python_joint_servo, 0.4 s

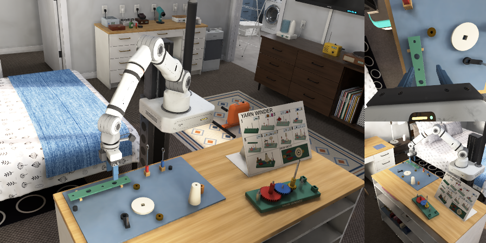R joints 58 47 85 1 49 -147, 389 -518 964, 0 3 -100, 100 -3 0, 57. Torso joints 594. Base. Camera 1436 -959 1811, -71 52 -47, 56 83 8
arm.servo_j([1.012, 0.823, 1.487, 0.023, 0.851, -2.566])
arm.gripper.move(0.057)
torso.move(0.594)
base.move(0.000, 0.000, 0.000)

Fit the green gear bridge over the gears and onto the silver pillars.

arm.servo_j([1.085, 0.919, 1.387, 0.003, 0.834, -2.647])
